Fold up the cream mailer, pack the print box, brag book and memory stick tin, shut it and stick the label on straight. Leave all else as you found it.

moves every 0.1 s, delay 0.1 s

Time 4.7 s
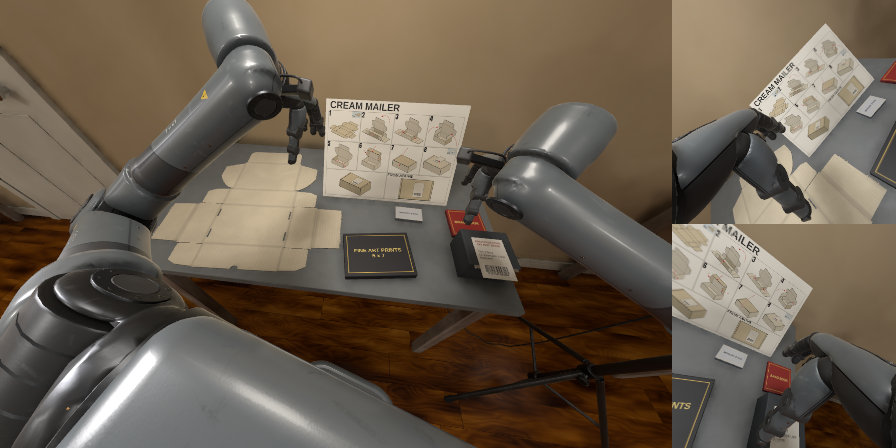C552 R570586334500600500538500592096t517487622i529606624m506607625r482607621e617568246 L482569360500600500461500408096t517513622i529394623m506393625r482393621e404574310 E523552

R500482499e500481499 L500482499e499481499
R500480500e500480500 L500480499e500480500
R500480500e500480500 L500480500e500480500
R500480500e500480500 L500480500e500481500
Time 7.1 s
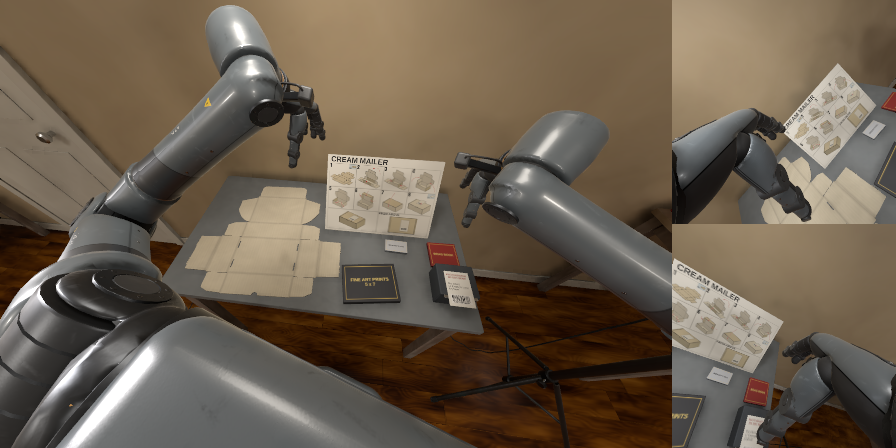C552 R570588334500600500538500592096t517487622i529606624m506607625r482607621e617570245 L482571360500600500461500408096t517513622i529394623m506393625r482393621e404576309 E523552

hold
L500499499 B499500501
B494500507
B485500517
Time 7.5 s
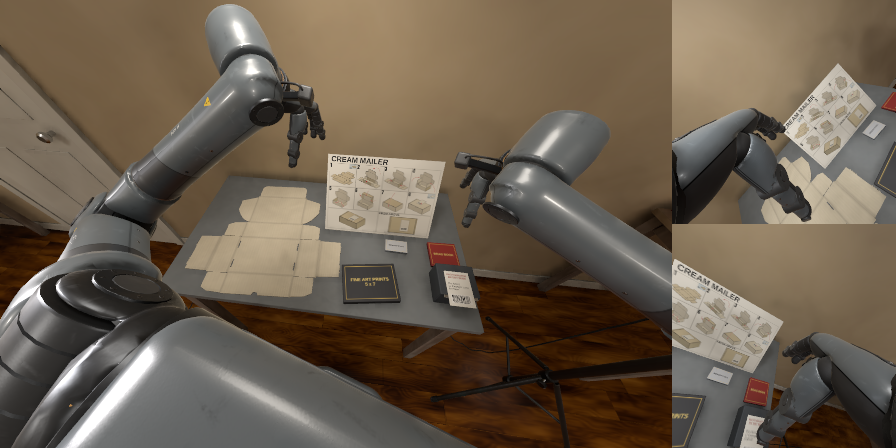C552 R570588334500600500538501592096t517487622i529606624m506607625r482607621e616570245 L482571359500600500461500408096t517513622i529394623m506393625r482393621e404576308 E523552

B475499529
R496497496 L496497495 B465499540
L495497495 B457498548
L496498496 B450497554
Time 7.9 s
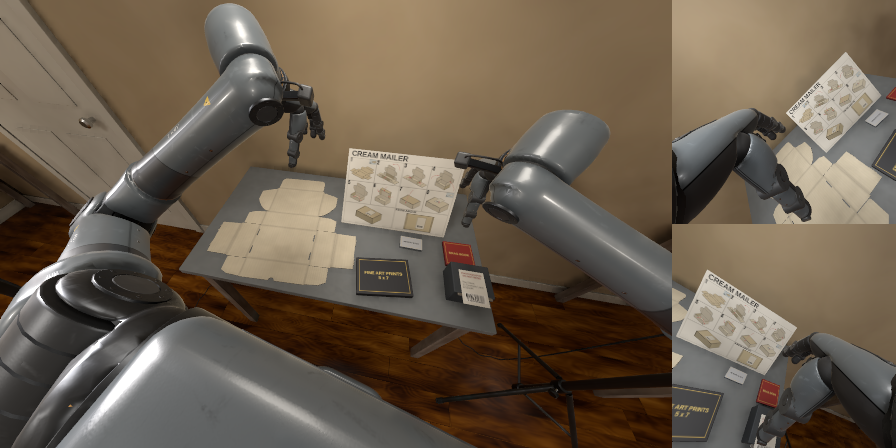C552 R570588334500600500538501592096t517487622i529606623m506607625r482607621e617570245 L482571359500600500461500408096t517513622i529394623m506393625r482393621e404576308 E523552

B444497561
R500499499 B438496566
B435496570
R499499498 L499498497 B432495573
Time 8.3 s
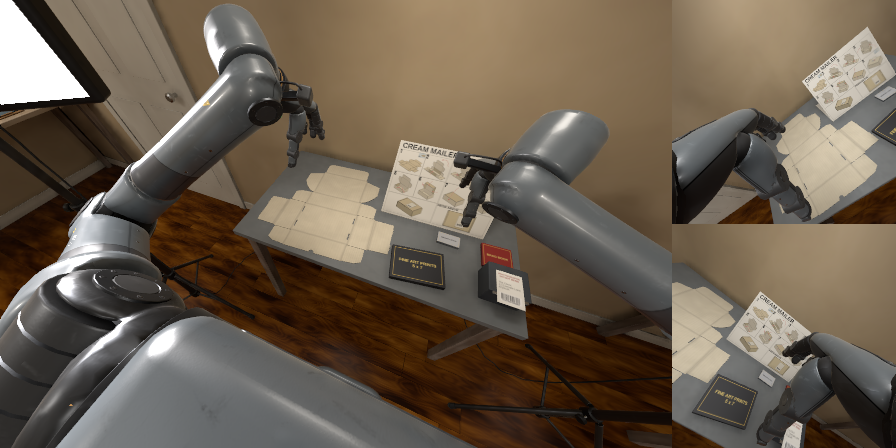C552 R569588334500600500538501592096t517487622i529606623m506607625r482607621e616570245 L482571359500600500461500408096t517513622i529394623m506393625r482393621e404576308 E523552

B432495573
B432495574
B434495570
B437496566
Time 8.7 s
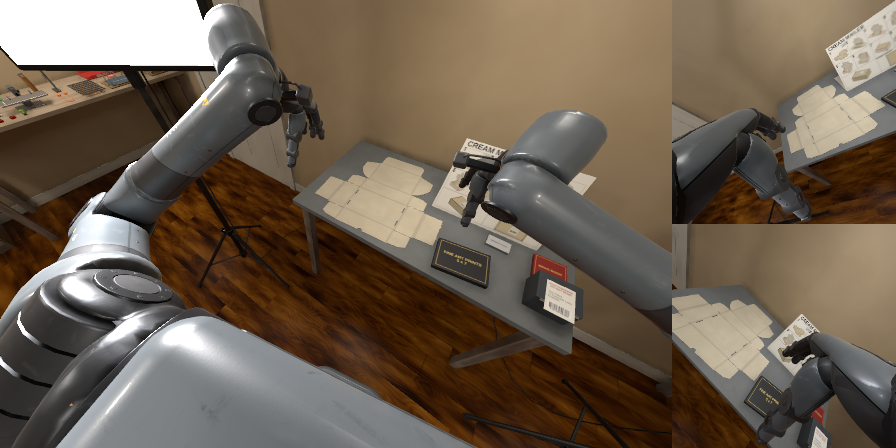C552 R570588335500600500538500592096t517487622i529606623m506607625r482607621e617570246 L482571360500600500461500408096t517513622i529394623m506393625r482393621e405576309 E523552

B441496561
B447497557
R502500500 B454497549
L502501502 B461498540
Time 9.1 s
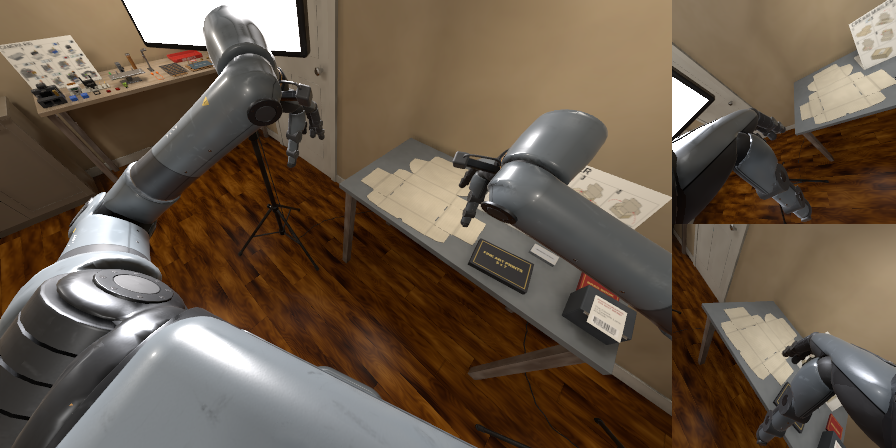C552 R570588335500600500538500592096t517487622i529606623m506607625r482607621e617570247 L482570360500600500461500408096t517513622i529394623m506393625r482393621e404576309 E523552

L503501502 B470499531
B480499520
L504501503 B490499511
R504502502 B500499507
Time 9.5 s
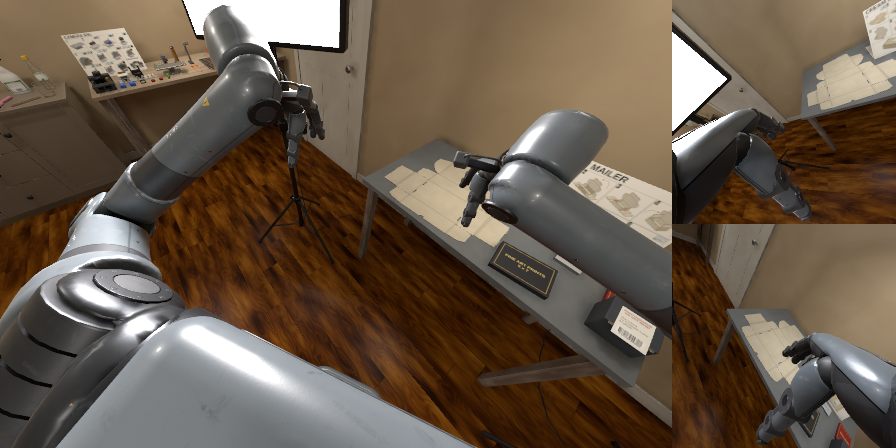C552 R570587335500600500538500592096t517487622i529606623m506607625r482607621e617570247 L482570360500600500461501408096t517513622i529394623m506393625r482393621e405576310 E523552

B513499512
L502501503 B526500525
R500502505 L501502504 B537501542
L499503505 B547502553
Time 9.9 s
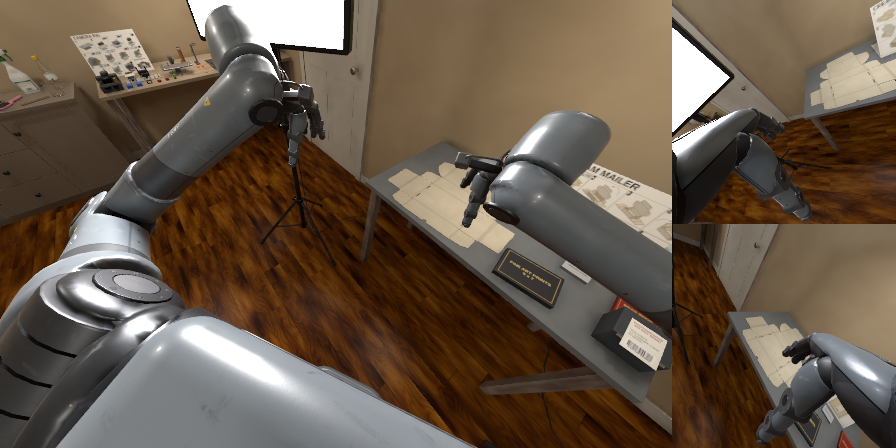C552 R570588335499600500538500592096t517487622i529606623m506607625r482607621e616570247 L482570360500600501461500408096t517513622i529394623m506393625r482393621e403576310 E523552

B555503556
R498500503 L498501503 B559503558
B560504559
B559504557
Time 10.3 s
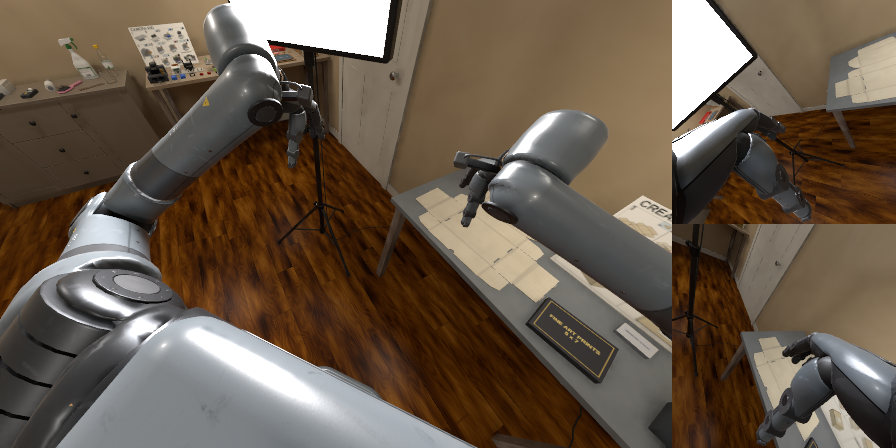C552 R569588334500600500538500592096t517487622i529606623m506607625r482607621e616570245 L482571359500600500461500408096t517513622i529394623m506393625r482393621e404576308 E523552

B555504552
B548503543
B537502533
R500498496 B525502522
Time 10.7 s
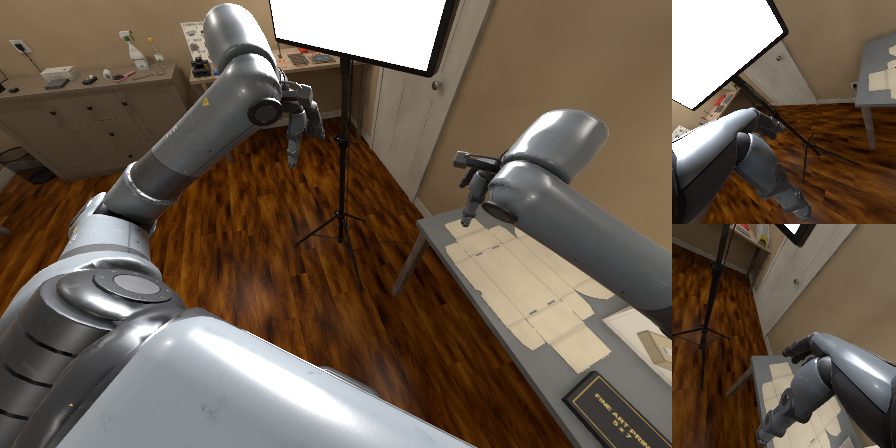C552 R569588334500600499538501592096t517487622i529606623m506607625r482607621e616570244 L482571359500600500461500408096t517513622i529394623m506393625r482393621e404576307 E523552

B512501510
L501497494 B506501497
R500498494 B510501485
B519501473
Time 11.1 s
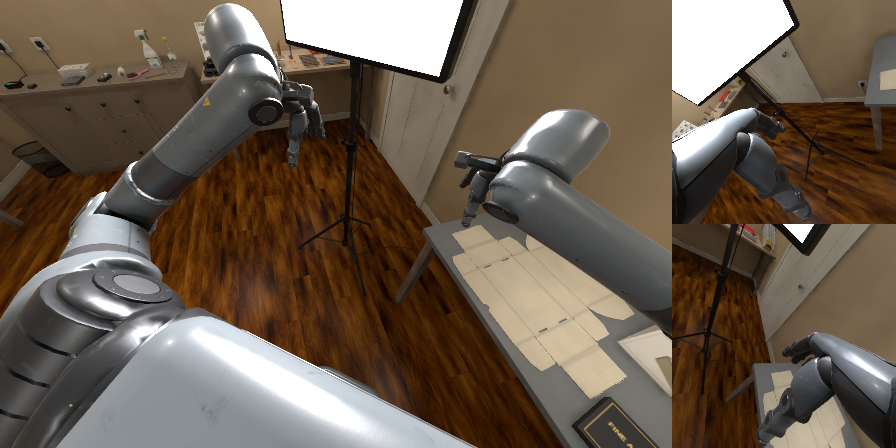C552 R570587335500600500538500592096t517487622i529606623m506607625r482607621e618570247 L482570360500600500461500408096t517513622i529394623m506393625r482393621e405576311 E523552

L504502505 B529500461
R505504507 B537499450
B545498441
B551498434
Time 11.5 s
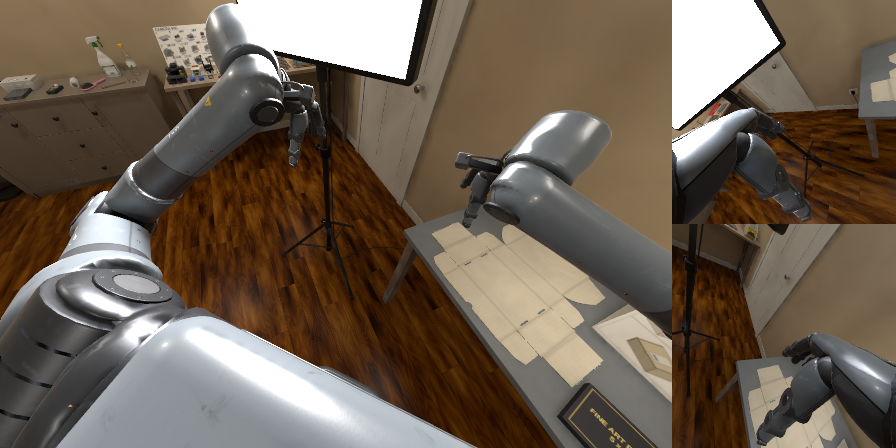C552 R570588334500600500538500592096t517487622i529606623m506607625r482607621e618570244 L483571359500600500461500408096t517513622i529394623m506393625r482393621e405576308 E523552

B555497427
L502499499 B559496421
B562495418
R503501501 B563495419
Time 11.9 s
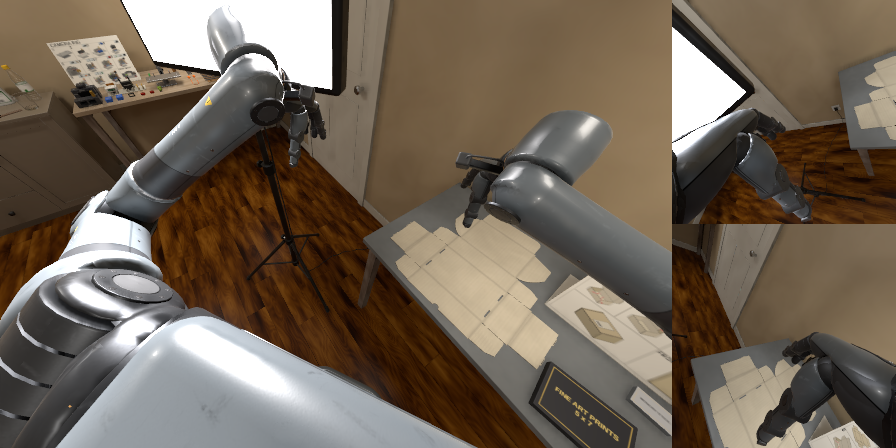C552 R570588334500600500538500592096t517487622i529606623m506607625r482607621e618570245 L483571360500600500461500408096t517513622i529394623m506393625r482393621e405576310 E523552

B562495420
B561495423
R500499497 B558495428
B552496435
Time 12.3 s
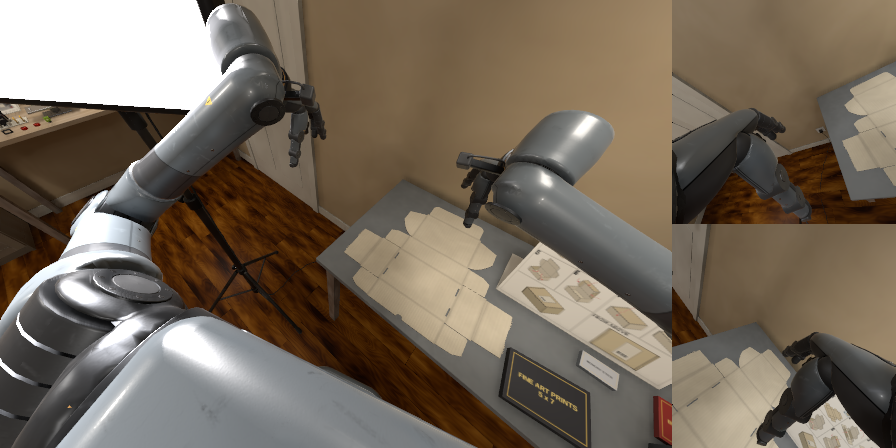C552 R570588334500600500538501592096t517487622i529606623m506607625r482607621e617570244 L483571360500600500461500408096t517513622i529394623m506393625r482393621e404576309 E523552

B547496443
B540497452
L498499497 B532498463
R498498498 B523498474
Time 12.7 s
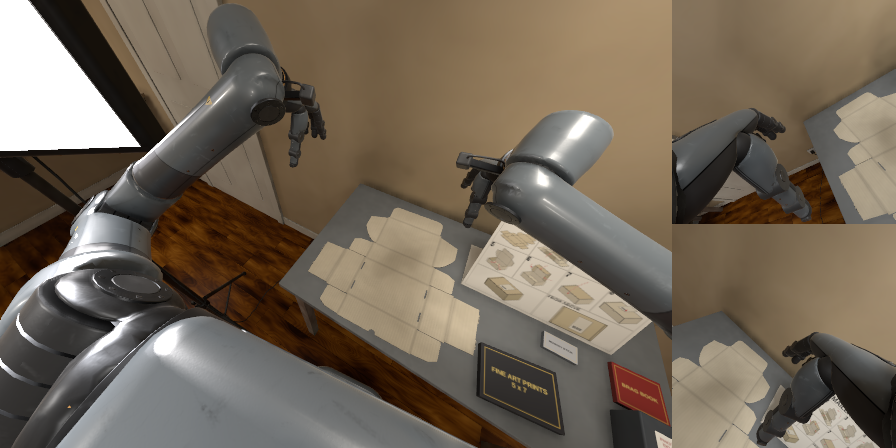C552 R570588334499600499538501592096t517487622i529606623m506607625r482607621e616570244 L482571359500600500461499408096t517513622i529394623m506393625r482393621e404576308 E523552

B514499485
R496498497 L496498497
hold
L497499497
